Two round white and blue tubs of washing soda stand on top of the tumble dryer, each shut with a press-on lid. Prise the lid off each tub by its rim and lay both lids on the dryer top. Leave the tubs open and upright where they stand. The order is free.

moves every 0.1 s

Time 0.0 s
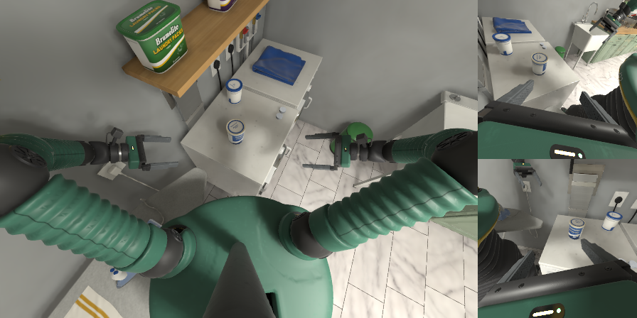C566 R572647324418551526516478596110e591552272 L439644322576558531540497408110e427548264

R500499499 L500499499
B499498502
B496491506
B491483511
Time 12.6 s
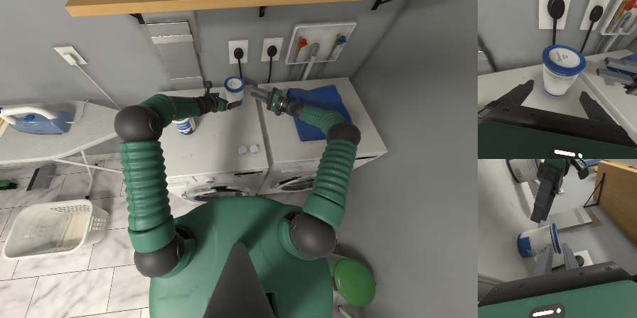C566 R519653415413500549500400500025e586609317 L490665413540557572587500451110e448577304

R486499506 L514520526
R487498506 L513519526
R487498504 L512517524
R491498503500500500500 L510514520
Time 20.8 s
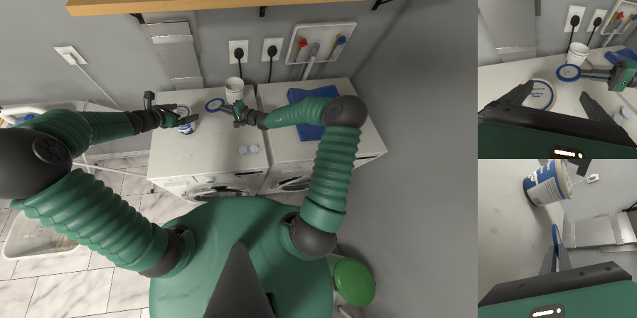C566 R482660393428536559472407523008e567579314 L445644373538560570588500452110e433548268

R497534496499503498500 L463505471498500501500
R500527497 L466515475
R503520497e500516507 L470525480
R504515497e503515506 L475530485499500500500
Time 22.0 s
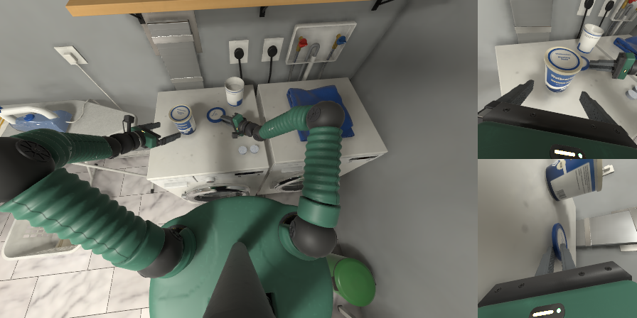C566 R482679391431539561470408526017e564589320 L423658358537562569588500452110e421554269

hold
L501498499
hold
hold
L502498500
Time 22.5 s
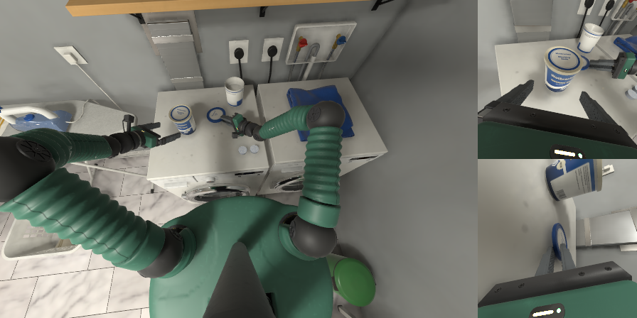C566 R482679391431539561470408526017e564589320 L423658358537563568588500452110e421554269

R502499500
L502498500
hold
R501498499
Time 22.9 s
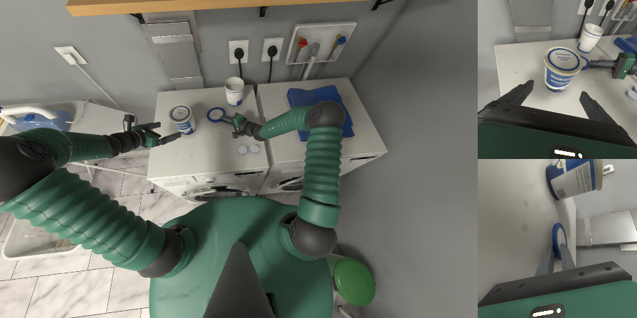C566 R482679391431539561470408526017e564589320 L423658358537563568588500452110e422554269

hold
hold
R503497497 L503502503
R504494493 L506507507
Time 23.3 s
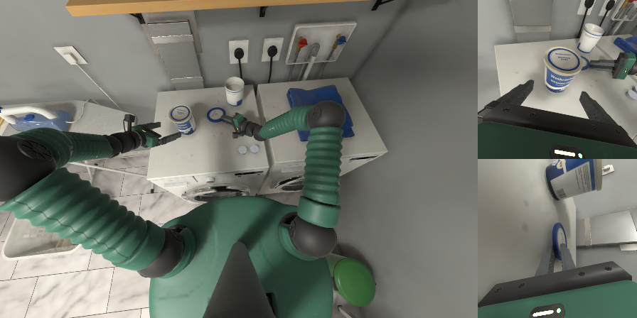C566 R482679391431539561471408526017e564588319 L423659359537563568588500452110e421554270

R500489488502498502500 L509513514
R493483484503497505504 L511518520501500501500
R480477480505495508500 L513522523
R468473477507493510500 L514523524
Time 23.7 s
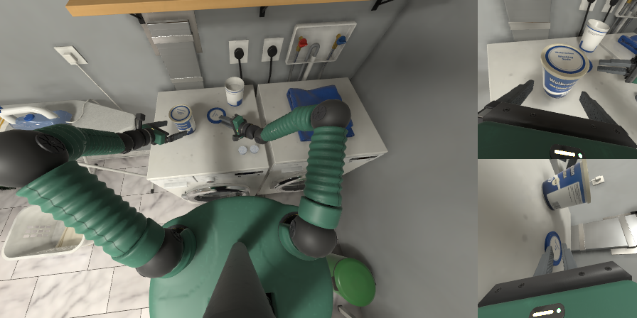C566 R479673384426532559476405521021e565586318 L427667367537563568588500452110e418560277

R462471476508492511500e496509504 L514521523
R460470476508492512504e496511505 L513519522
R461469476508492512500e492512506 L511516519
R462470477508493511500e488512506 L510512515
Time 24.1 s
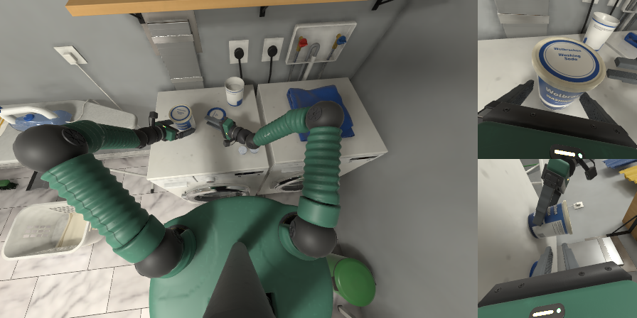C566 R462661374416513553490401508025e563589320 L433676377537563568588500452110e417569285

R466476483507494509500 L507508509
R471483490504496507500 L504504505500499500460
R481490497502497504500 L502501502500499500460
R489495500 L501499500500500500460
